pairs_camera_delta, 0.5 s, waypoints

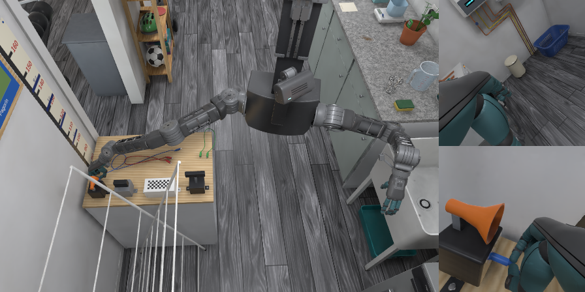R -657 179 1693, 3 77 64, -100 3 0, 0, tips 15 36 106, 19 52 108, 7 45 62, -10 43 55. L 701 227 1319, 2 55 83, 22 -82 53, 96, tips 15 12 123, 21 -106 124, 4 -106 125, -13 -107 122. Base. Camera 1524, -2 -55 -83

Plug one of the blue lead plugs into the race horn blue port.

R: position x=+3 y=+6 z=-4 rotation rx=-1.0 ry=-0.4 rz=-0.9 grip=+1 thumb thumb_x=+4 thumb_y=+10 thumb_z=-5 index index_x=+3 index_y=-10 index_z=-6 middle middle_x=+0 middle_y=+0 middle_z=+0 ring ring_x=+0 ring_y=-1 ring_z=+1 | L: position x=+0 y=+3 z=-5 rotation rx=-0.3 ry=+0.0 rz=+0.0 | base forward=+0 left=+0 turn_left=+0.1
